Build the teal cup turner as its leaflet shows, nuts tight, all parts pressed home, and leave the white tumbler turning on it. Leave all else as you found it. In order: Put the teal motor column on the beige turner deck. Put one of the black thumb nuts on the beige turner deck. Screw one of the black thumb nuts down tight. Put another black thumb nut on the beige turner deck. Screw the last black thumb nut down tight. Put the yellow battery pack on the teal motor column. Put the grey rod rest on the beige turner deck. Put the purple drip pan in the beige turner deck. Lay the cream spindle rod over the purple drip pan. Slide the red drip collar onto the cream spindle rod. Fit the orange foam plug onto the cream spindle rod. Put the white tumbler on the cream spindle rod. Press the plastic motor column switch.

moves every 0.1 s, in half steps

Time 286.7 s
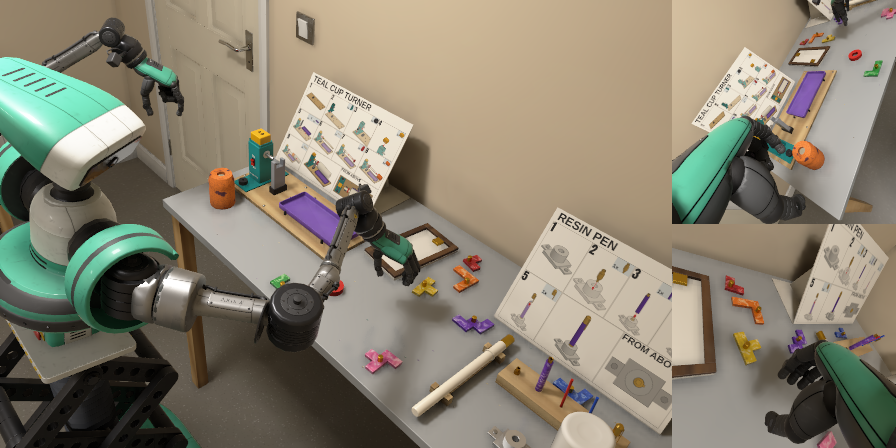C538 R549742518501600500599499488043t515518624i521576625m504576625r487577622l472579609e492700440 L402687605500600500400500490037t515489624i515418625m506457574r490460566l479461559e308684593

R556494402500530500500e493494461
R556494402500530500500e495494467
R556492400500530500500e494494469
R556494400500532500500e496494476
R556492402500532500500e495494482
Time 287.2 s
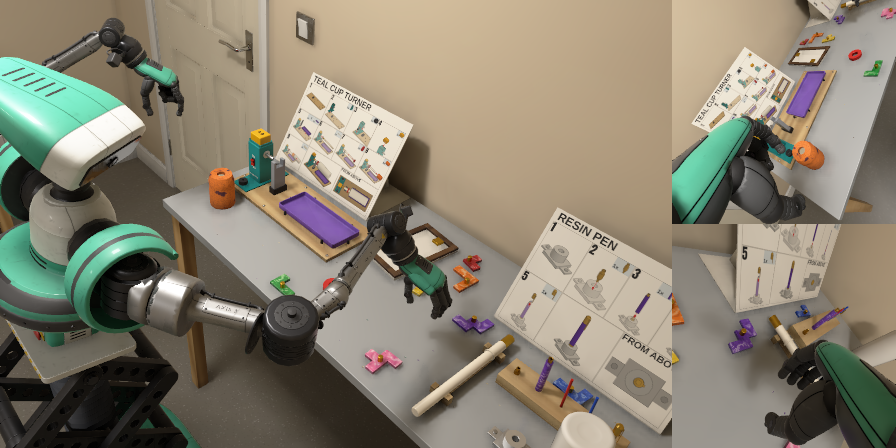C538 R564740492500600501592500462044t515517624i521576625m504576625r487577622l472579609e491698431 L402687605500600500400500490037t515489624i515418625m506457574r490460566l479461559e308684593

R556492402500530500500e499494490
R556492402500530500500e498492494
R556494402500530500500
R551504412500528500500
R542520427500524500500
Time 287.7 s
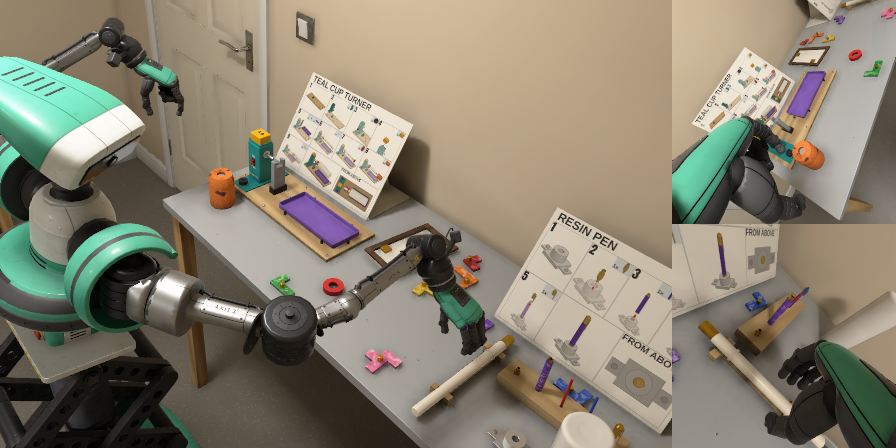C538 R578739470500600501580501441044t515517624i521576625m504576625r487577622l472579609e491697431 L402687605500600500400500490037t515489624i515418625m506457574r490460566l479461559e308684593

R528534454498514498500
R512538481498506498500
R502524496
R500508500
R500500500
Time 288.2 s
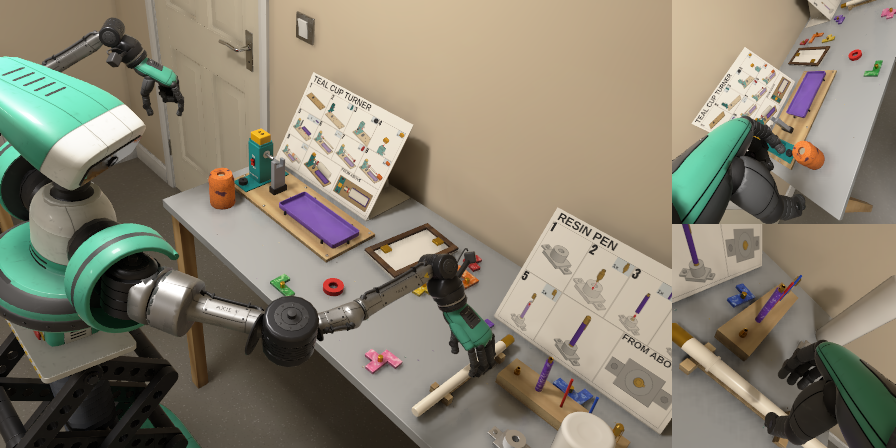C538 R583746462500600501575500434044t515517624i521576625m504576625r487577622l472579609e491699432 L402687605500600500400500490037t515489624i515418625m506457574r490460566l479461559e308684593

hold
hold
hold
R500516500
R498534502
R498548502500502500500
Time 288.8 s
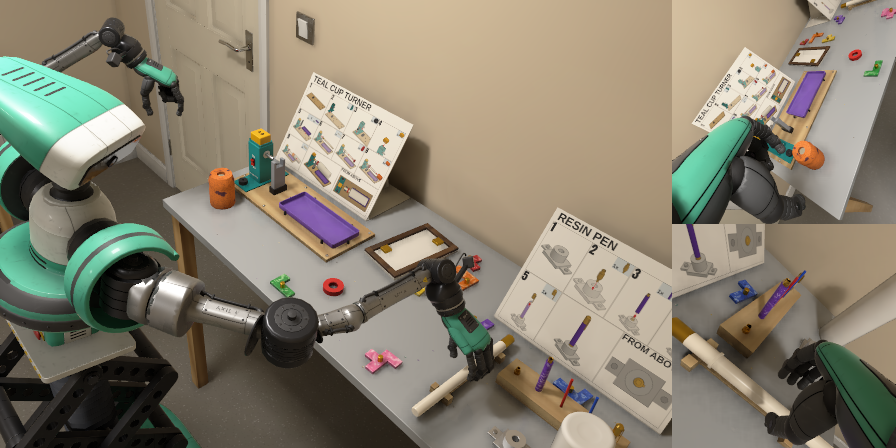C538 R583750462500600500575500434044t515517624i521576625m504576625r487577622l472579609e491700432 L402687605500600500400500490037t515489624i515418625m506457574r490460566l479461559e308684593

R500552502
R500546500
R498534500500500502500
R498518500
hold
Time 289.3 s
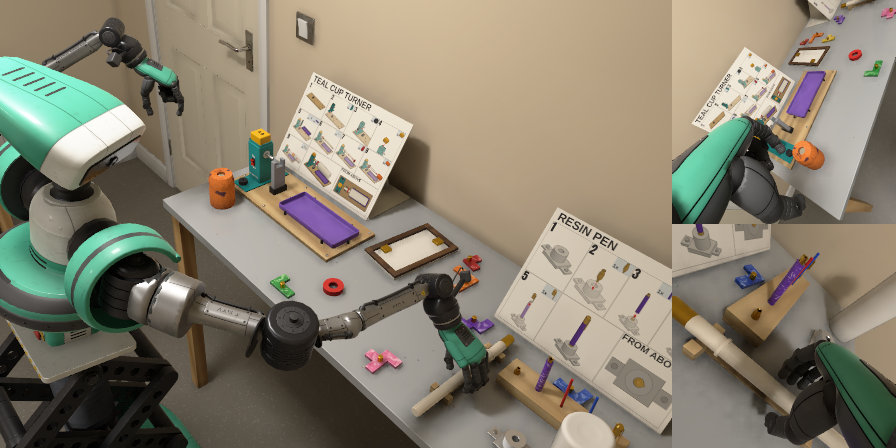C538 R582760462499600500574501433044t515517624i521576625m504576625r487577622l472579609e491703434 L402687605500600500400500490037t515489624i515418625m506457574r490460566l479461559e308684593

hold
hold
Rt500505500i500495500m500495500r500495500l500494500
hold
Ri500495500m500495500r500495500l500494500
Rt500504500i500495500m500495500r500494500l500495500
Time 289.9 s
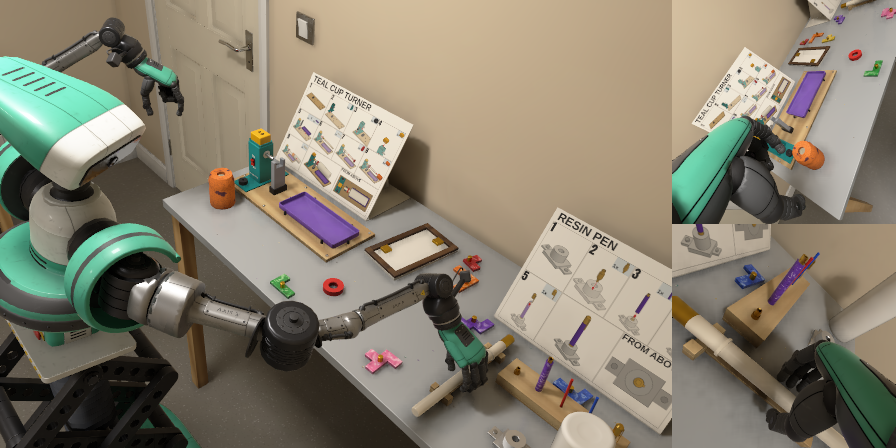C538 R582759462499600500574501433034t515522624i521571625m504571625r487571622l472573609e491703434 L402687605500600500400500490037t515489624i515418625m506457574r490460566l479461559e308684593

Ri500495500m500495500r500495500l500495500
Rt500504500i500495500m500495500r500494500l500495500
Rt500504500i500495500m500495500r500494500l500495500
Rt500504500i500495500m500495500r500494500l500495500
Rt500504500i500495500m500495500r500494500l500495500
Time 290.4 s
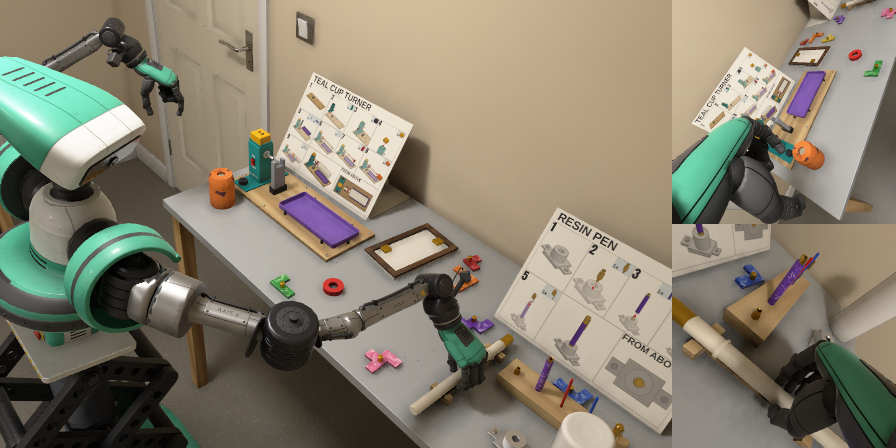C538 R582759462499600500574501433021t515527624i521564626m504562625r487562622l472565609e491703434 L402687605500600500400500490037t515489624i515418625m506457574r490460566l479461559e308684593

Rt500504500i500494500m500495500r500494500l500495500
Rt500499500i500499500m500495500r500494500l500495500
Rt500506498i500496498m500499499r500497500l501495500
Rt502520494i500490496m500497498
Rt503531488i499485494m500494496r500497499
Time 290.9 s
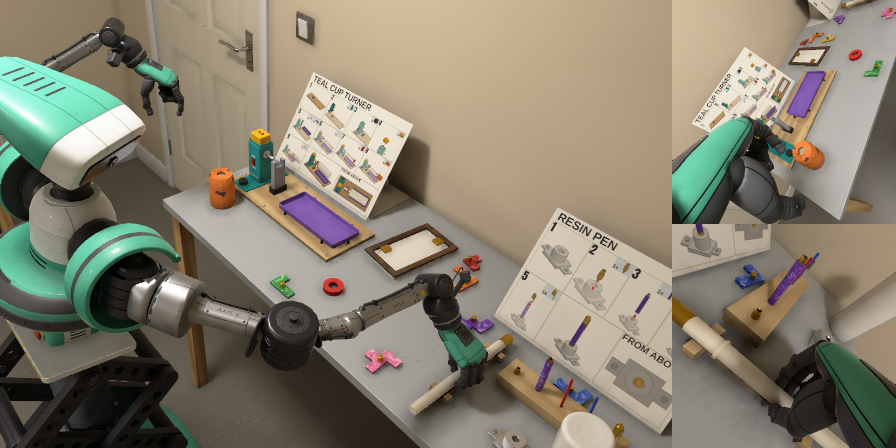C538 R582759462499600500574501433017t516529624i521561625m504560625r487557622l473557609e491703434 L402687605500600500400500490037t515489624i515418625m506457574r490460566l479461559e308684593

Rt503533487i499483494m501492496r501496498
Rr501494497
Ri499482494
Ri499481493
hold
R500490500
R500470502
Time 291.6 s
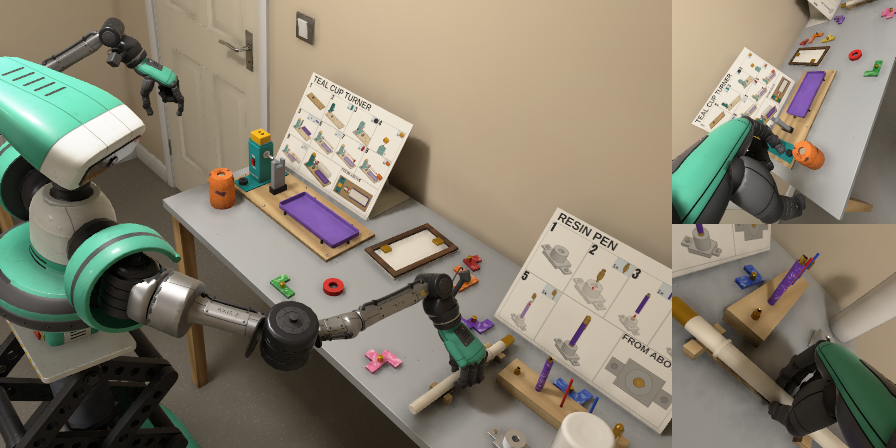C538 R582759462499600500574501433016t516530624i521561626m505560625r488556622l473557609e491703433 L402687605500600500400500490037t515489624i515418625m506457574r490460566l479461559e308684593

R493452513500494500500
R481446535500486498500e501478484
R469450558500476498500m500492497r500496499
R462460577500468500500
R457468587500464500500
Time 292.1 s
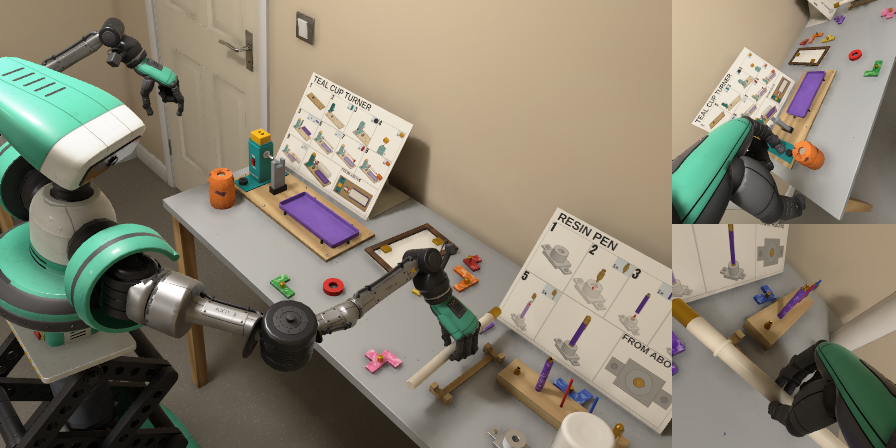C538 R578748471500600500582500443015t516530624i521562626m504560625r487556622l473557609e490699430 L402687605500600500400500490037t515489624i515418625m506457574r490460566l479461559e308684593

R455472591502462500500
R455472589502462500500t501530487r501495498
R455472589502462500500
R455472589502464500500e505490512
R455474591502464500500
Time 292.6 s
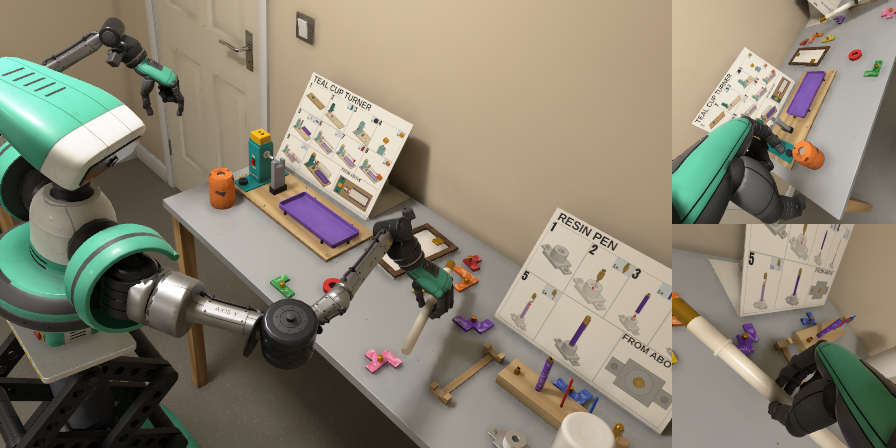C538 R565740496500600501597500476015t516530624i521562626m504559625r487556622l473557609e491698431 L402687605500600500400500490037t515489624i515418625m506457574r490460566l479461559e308684593

R455474587500464500500
R457476583500466500500
R465480567502472500500
R474486550502478502500
R486490529502486502500
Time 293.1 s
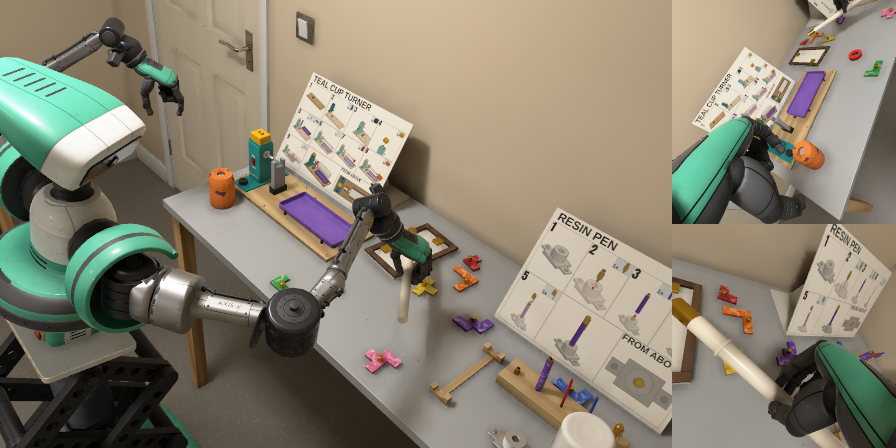C538 R555735515500600502600500503015t516530624i521562626m504559625r487556622l473557609e492698436 L402687605500600500400500490037t515489624i515418625m506457574r490460566l479461559e308684593

R493494513
hold
hold
hold
B500503500
Rt500530488 B500512501
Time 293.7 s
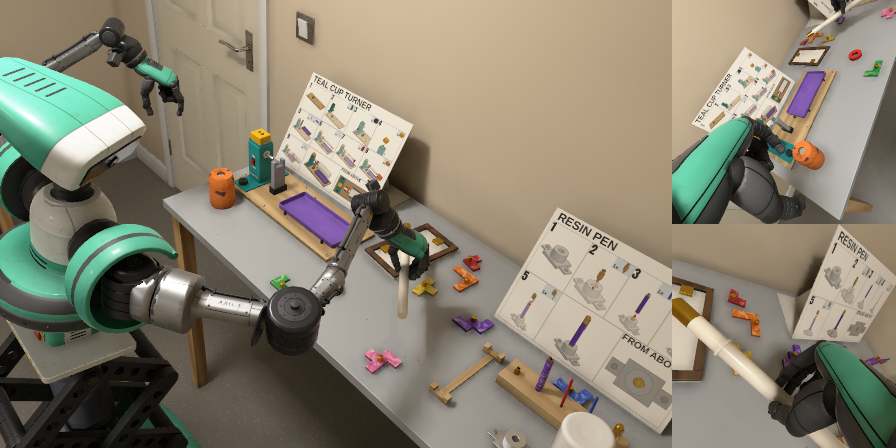C538 R554735517499600502600501505015t516530624i521562626m504559625r487556622l473557609e492698437 L402687605500600500400500490037t515489624i515418625m506457574r490460566l479461559e307684594

B499525501
B499537502
R491494509498500498500 B498546503
B498551503
B498552502
